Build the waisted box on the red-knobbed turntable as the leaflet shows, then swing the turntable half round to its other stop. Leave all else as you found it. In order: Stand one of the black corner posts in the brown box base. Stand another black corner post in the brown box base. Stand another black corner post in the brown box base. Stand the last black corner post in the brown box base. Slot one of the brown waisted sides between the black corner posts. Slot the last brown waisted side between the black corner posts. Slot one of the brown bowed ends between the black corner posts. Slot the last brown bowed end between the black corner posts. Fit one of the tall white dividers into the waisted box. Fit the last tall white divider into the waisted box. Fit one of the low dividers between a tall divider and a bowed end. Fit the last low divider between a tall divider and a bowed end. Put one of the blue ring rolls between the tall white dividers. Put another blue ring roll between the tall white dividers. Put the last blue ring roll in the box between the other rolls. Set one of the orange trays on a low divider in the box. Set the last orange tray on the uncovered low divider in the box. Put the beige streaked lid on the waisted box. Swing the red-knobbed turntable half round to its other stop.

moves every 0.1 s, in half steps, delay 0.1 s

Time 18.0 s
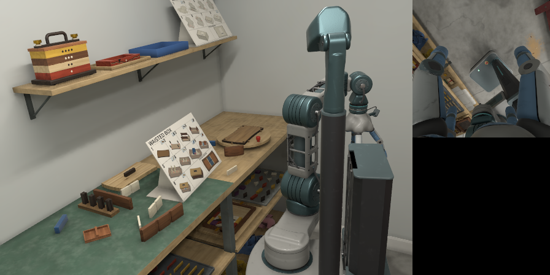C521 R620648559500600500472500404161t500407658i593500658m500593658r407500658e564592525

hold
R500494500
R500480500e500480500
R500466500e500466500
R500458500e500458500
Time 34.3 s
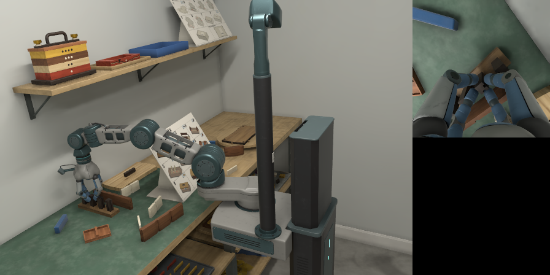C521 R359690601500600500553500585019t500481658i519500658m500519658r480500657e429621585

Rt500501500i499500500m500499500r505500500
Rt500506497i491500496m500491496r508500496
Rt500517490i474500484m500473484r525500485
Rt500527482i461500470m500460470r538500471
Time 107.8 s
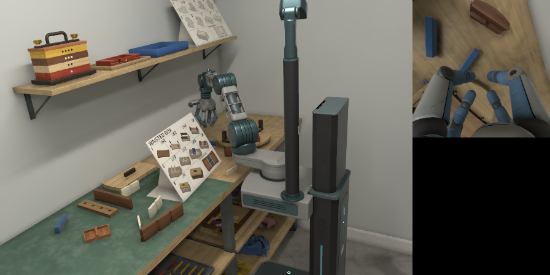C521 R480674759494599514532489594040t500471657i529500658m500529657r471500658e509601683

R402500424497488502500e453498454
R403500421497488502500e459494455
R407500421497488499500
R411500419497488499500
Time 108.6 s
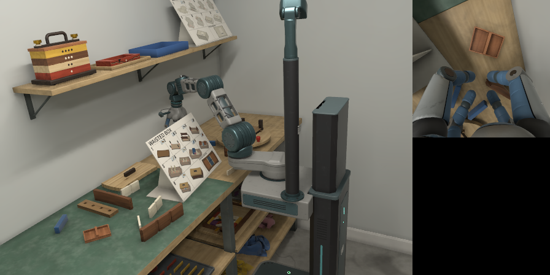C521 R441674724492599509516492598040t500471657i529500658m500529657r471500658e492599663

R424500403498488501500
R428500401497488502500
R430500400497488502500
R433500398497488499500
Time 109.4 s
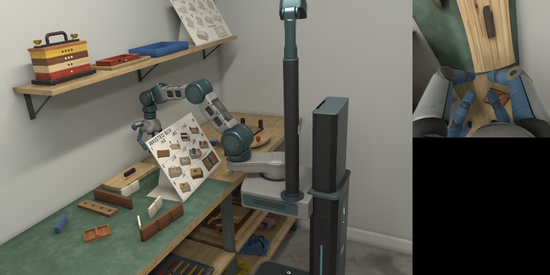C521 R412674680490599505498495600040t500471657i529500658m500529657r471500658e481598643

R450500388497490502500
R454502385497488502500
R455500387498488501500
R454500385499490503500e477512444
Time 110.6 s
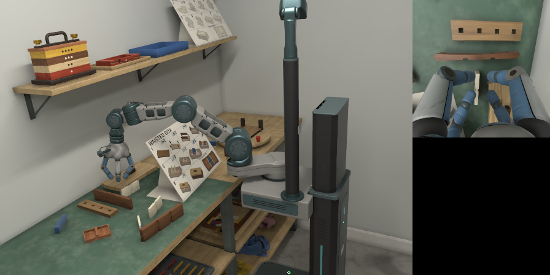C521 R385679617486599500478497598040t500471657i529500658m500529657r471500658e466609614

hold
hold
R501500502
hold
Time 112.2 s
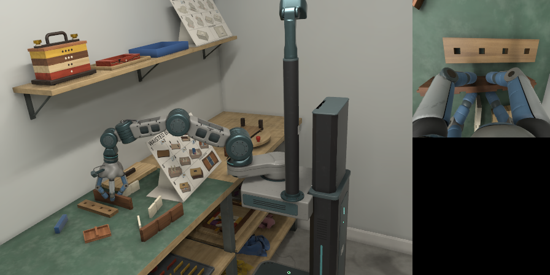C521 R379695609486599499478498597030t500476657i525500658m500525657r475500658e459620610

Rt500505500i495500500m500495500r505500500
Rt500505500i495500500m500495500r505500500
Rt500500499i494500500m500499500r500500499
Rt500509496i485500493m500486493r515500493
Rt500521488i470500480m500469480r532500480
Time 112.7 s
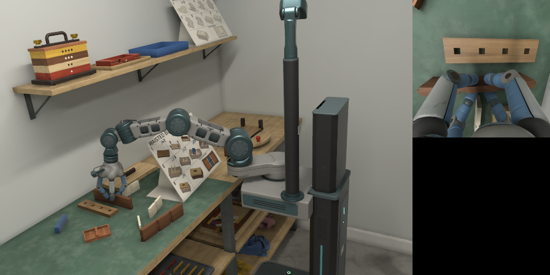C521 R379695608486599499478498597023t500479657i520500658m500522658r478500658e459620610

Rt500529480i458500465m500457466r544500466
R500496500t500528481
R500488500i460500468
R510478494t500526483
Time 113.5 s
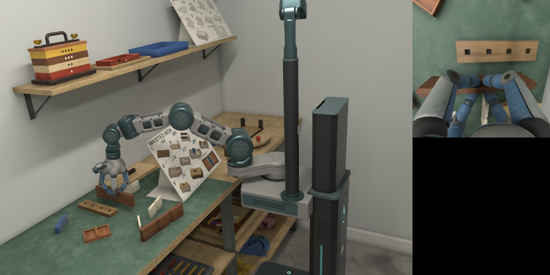C521 R386687602486599499481498598017t500483655i517500656m500519656r481500656e468606605

R596448434501516497500
R599448435500516496500
R599450440500518496500
R601450443500520496500e590456466
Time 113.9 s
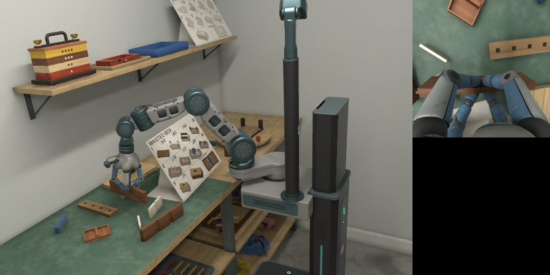C521 R406676588487599501493499600017t500483655i517500656m500519656r481500656e486593597

R605450445498520497500e593460469
R608448450498520497500
R608450458500520496500
R610452473500522496500
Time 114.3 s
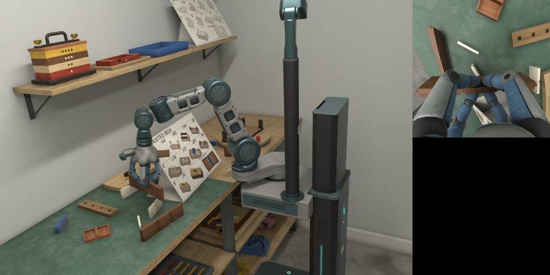C521 R428665577488599501508500600017t500483655i517500656m500519656r481500656e507585592

R616456495500524496500
R615462523500526496500
R604474556501526495500
R592484578501524495500
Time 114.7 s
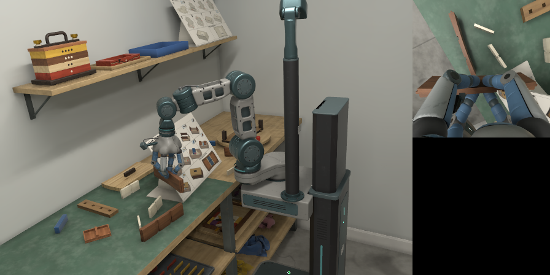C521 R452657578490599503525500597017t500483655i517500656m500519656r481500656e530583595

R583492594501522497500
R579494602501520497500t500525484m499458467r542501467
R575496604502520496500
R572496606501522495500
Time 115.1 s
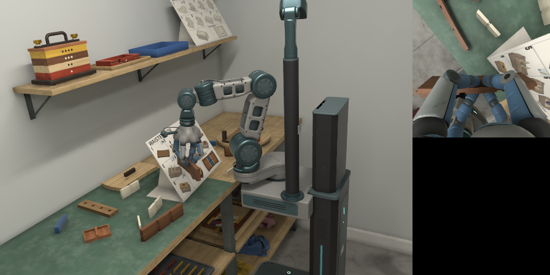C521 R470656598492600504539500592017t500483655i517500656m500519656r481500656e549588599

R568496608500522496500
R564498613501520497500i460501468m499458467r542501467
R561500615502520496500i460501468m499458467r542501467
R556500616502520496500i460501468m499458467r542501467
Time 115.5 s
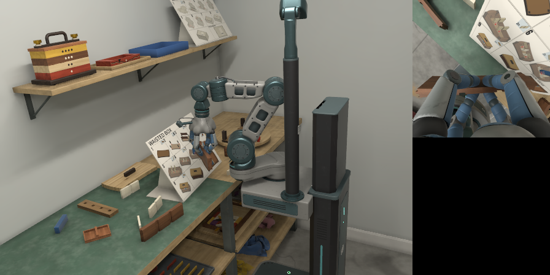C521 R484655620494600505553499585017t500483655i517500656m500519656r481500656e558596596

R550500617502520496500i460501468m499458467r542501467
R546502622502520499500i460501468m499458467r542501467e453506480
R546502622502520499500i460501468m498458467r542501467e433498487
R546502622502518499500i460501468m498458467r542501467
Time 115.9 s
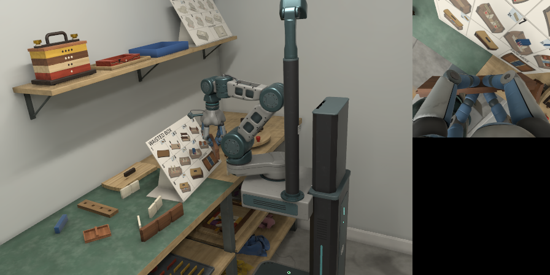C521 R497656648495600506566498575017t500483655i517500656m500519656r482500656e550599592

R545502620501518497500i460501468m498458467r541501467
R546500622501518497500i461501468m498458467r541501468
R543498624502518499500i460501468m498458467r541501467
R540498623502518499500i460501468m498458467r541501467
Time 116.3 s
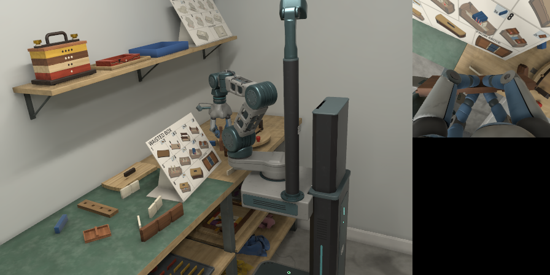C521 R505656669497600507574497567017t500483655i517500656m500519656r482500656e538593603

R536498624504518500500i460501468m498458467r541501467
R532498626504518500500i460501468m498458467r541501467
R530496627503518501500i460501468m498458467r541501467
R529496628502518499500i460501468m498458467r541501467
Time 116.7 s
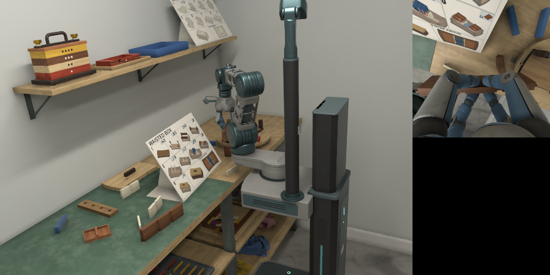C521 R512656695499600508583497556017t500483655i517500656m500519656r482500656e532586624

R529496628504520500500i460501468m498458467r541501467
R526498627504520500500t499525485i460501468m498458467r541501467
R524504628503518501500i460501468m498458467r541501467
R523510629503518501500i460501468m498458467r541501467
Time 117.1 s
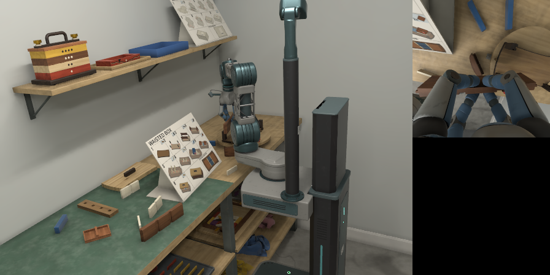C521 R518656721500600508590496544017t500483655i517500656m500519656r482500656e530583648

R519516627504518500500i460501468m498458467r541501467
R516522626504516500500i460501468m498458467r541501467
R512530626504516500500i460501468m498458467r541501467
R508534621504516500500t499525485i460501468m498458467r541501467
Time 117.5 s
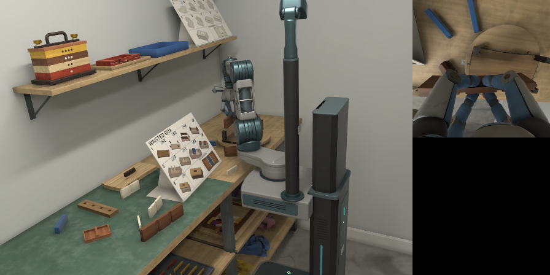C521 R523660747501600509594496533017t500483655i517500656m500519656r482500656e530587673

R506534609504514500500t499525485i460501468m498458467r541501467
R504532587504510500500t499525485i460501468m498458467r541501467
R502532557504506500500t499525485i460501468m498458467r541501467
R498526532t499525485i460501468m498458467r541501467
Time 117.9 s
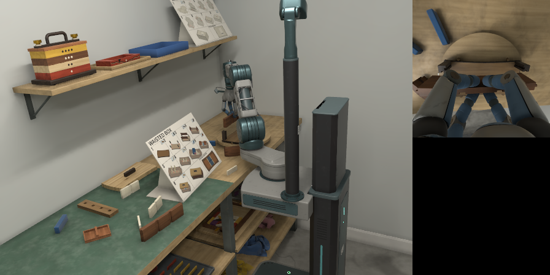C521 R525667768503599510597495524017t500483655i517500656m500519656r482500656e531596690

R497514514t499525485i460501468m498458467r541501467
Rt499525485i460501468m498458467r541501467
Rt499525485i460501468m498458467r541501467
Rt499525485i460501468m498458467r541501467
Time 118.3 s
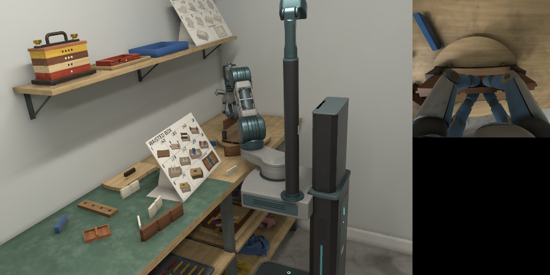C521 R524670771503599511597494523017t500483655i517500656m500519656r482500656e531597692

Rt499525485i460501467m498458466r541501467
R499500498500502500500t499525485i460501467m498458466r541501467
Rt499525485i460501468m498458466r541501467
R500502500499500498500t499525485i460501468m498458466r541501467
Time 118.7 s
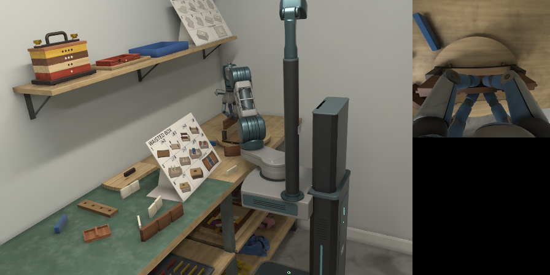C521 R524670770503599512597494522017t500483655i517500656m500519656r482500656e531597692

R501506502497498499500i460501468m498458466r541501467
R501510502t499524485i460501468m498458466r541501467
R502510499t499524485i460501468m498458466r541501467
R502510499t499524485i460501468m498458466r541501467
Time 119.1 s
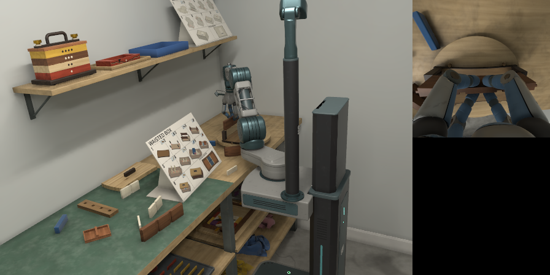C521 R525672771503599510597494523017t500483655i517500656m500519656r482500656e531598693

R500510500t499524485i460501468m498458466r541501467
R500512500t499524485i460501468m498458466r541501467
R500510500t499524485i461501468m498458466r541501467
R499510498i461501468m498458466r541501467
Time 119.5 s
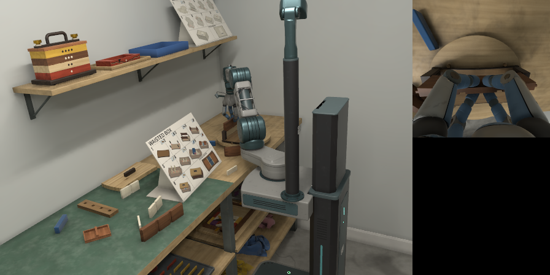C521 R525674771503599510597494523017t500483655i517500656m500519656r482500656e531598693

R499510498i461501468m498458466r541501467
R500510500t499524486i461501468m497458466r541501467
R500510500t499524486i461501468m497458466r541501467
R500510500t499524486i461501468m497458466r541501467
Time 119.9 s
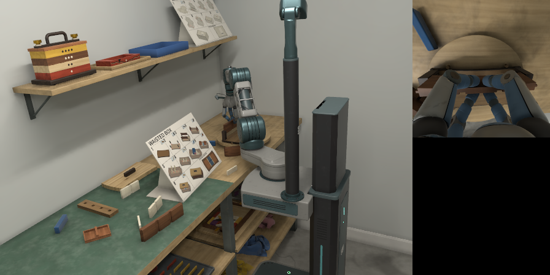C521 R524676771503599510597494523017t500483655i517500656m500519656r482500656e530598693

R500510500t499524486i461501468m497458466r541501467
R500510500t499524486i461501468m497458466r541501467
R500510500t499524486i461501468m497458466r541501467
R500510500t499524486i461501468m497458466r541501467
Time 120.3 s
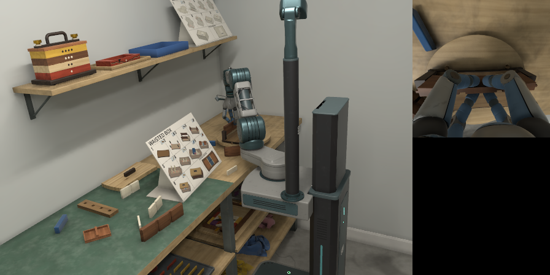C521 R524679771503599510597494523017t500483656i517500656m500519656r482500656e530599694

R500510500t499524486i461501468m497458466r541501467
R500510500t499524486i461501468m497458466r541501467
R500510500t499524486i461501468m497458466r541501467
R500510500t499524486i461501468m497458466r541501467
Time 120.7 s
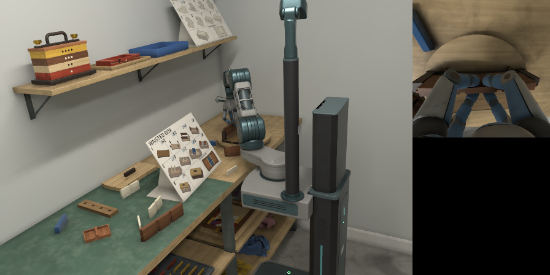C521 R524681771503599510597494523017t500483656i517500656m500519656r482500656e530599694

R500510500t499524486i461501468m497458466r541501467
R500510500t499524486i461501468m497458466r541501467
R500510500t499524486i461501468m497458466r541501467
R500510500t499524486i461501468m497458466r542501467
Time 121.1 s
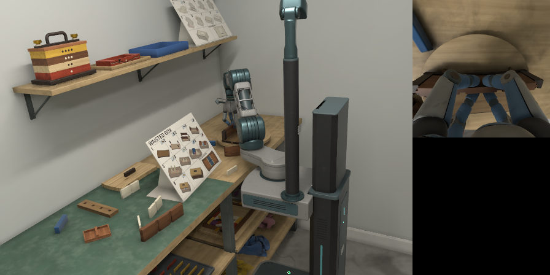C521 R524683771503599510597494523017t500483656i517500656m500519656r482500656e530600695

R500508500t499524486i461501468m497458466r542501467
R500504500t499524486i461501468m497458465r542501466
Rt499524486i461501468m497458466r541501467
Rt499524486i461501468m497458466r541501467
Rt499524486i461501468m497458466r541501467
R500500500t499524486i461501468m497458466r541501467
Rt499524486i461501468m497458466r541501467
Rt499524486i461501468m497458466r542501467
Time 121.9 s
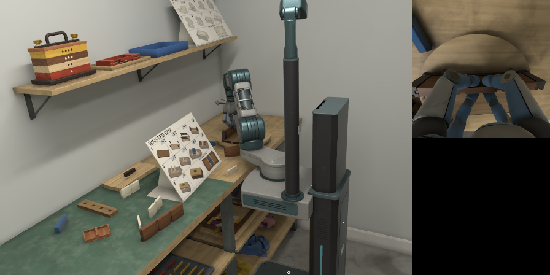C521 R524684771503599510597494523019t500482656i518500657m500520656r481500657e530600695

Rt499524486i461501468m497458465r542501466
Rt499523487i462501470m498459468r540501469
Rt500511494i480501488m498478487r521501487
Rt500499500i501500500m500501500r499500500
Rt500498500i502500500m500502500r498500500
Rt500496500i504500500m500504500r496500500
Rt500494500i507500500m500505500r495500500
Rt500493501i508500500m500506500r494500500
hold
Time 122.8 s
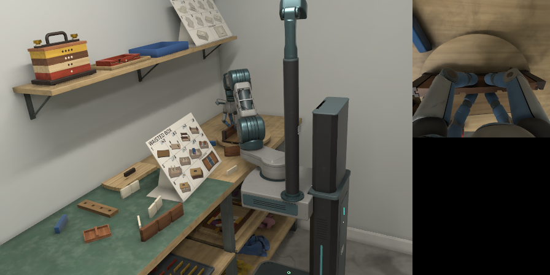C521 R524684771503599510597494523032t500475656i525500657m500525657r475500657e530600695

Rt500498501i502500500m500502500
R500484500i500500501m500500501r499500501
R499460498t500498501i502500501m500502501r498500501
R491446477499490498500
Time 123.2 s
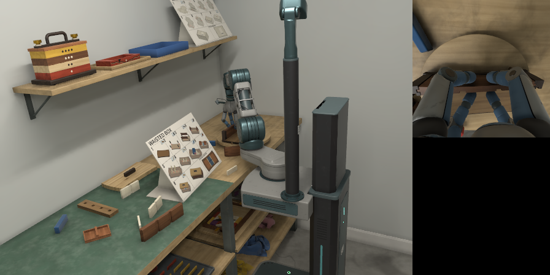C521 R524680771503599510597494523036t500472657i528500658m500528657r472500658e530599694

R479450443498478497500
R468462409498464497500r499500500
R465476388497456495500
R465490378495454496500
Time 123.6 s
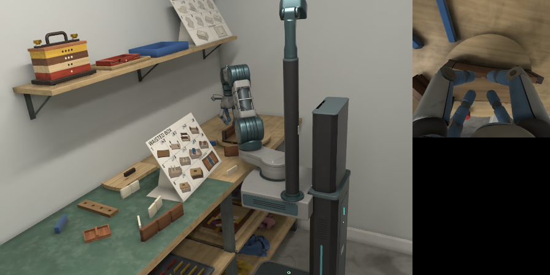C521 R519672754503599510589492545039t500471658i529500658m500529658r471500658e528590678

R466498375495452496500
R466500375495452496500
R466500375495452496500
R464500376495452496500
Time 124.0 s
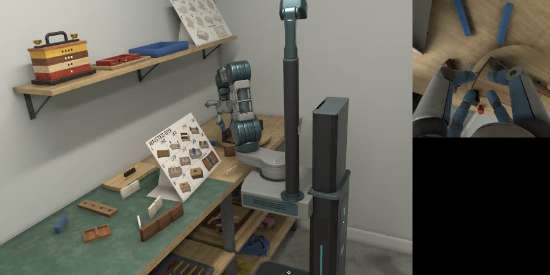C521 R510672725502600509565491576039t500471658i529500658m500529658r471500658e527584656

R464500376494450494500
R463500375494450494500
R462500376493452497500
R458500378493452497500
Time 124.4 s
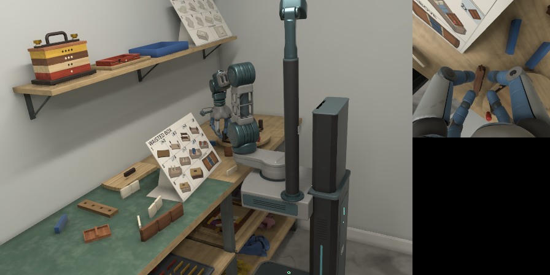C521 R504672702502600508538492592039t500471658i529500658m500529658r471500658e529583634

R457500379495450496500
R456502377495450496500
R454500378496452498500
R453500381495452499500
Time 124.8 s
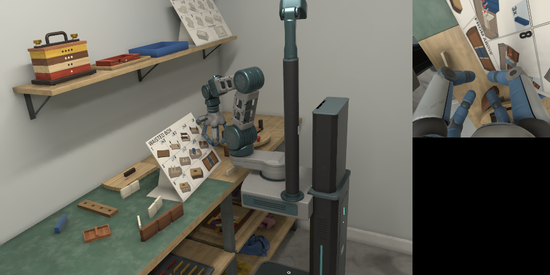C521 R494672676502600507503493600039t500471658i529500658m500529658r471500658e536586618

R450500380495452499500
R449500381495450499500
R449500381496450498500
R447500382496452498500
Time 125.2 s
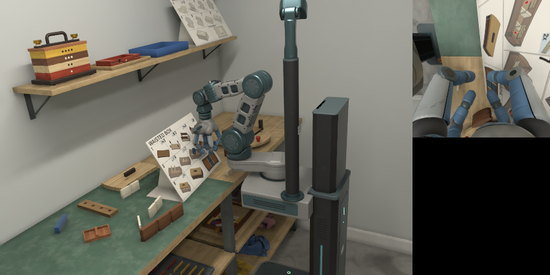C521 R484672652502600505467495594039t500471658i529500658m500529658r471500658e542589611

R444500384496452498500
R442500386495450499500
R442500386496450500500
R440498387496452500500
